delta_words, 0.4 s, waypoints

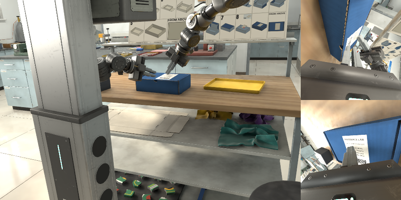R 79 242 1269, -50 82 28, 72 58 -39, 0. L 0 233 1190, 76 40 52, 21 -90 38, 7. Base. Camera 331, -2 29 96, 100 5 0

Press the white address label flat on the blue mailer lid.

R left 27 down 3 near 50 tipaway 0 open 1 L left 90 up 30 away 35 tipaway 0 open 2
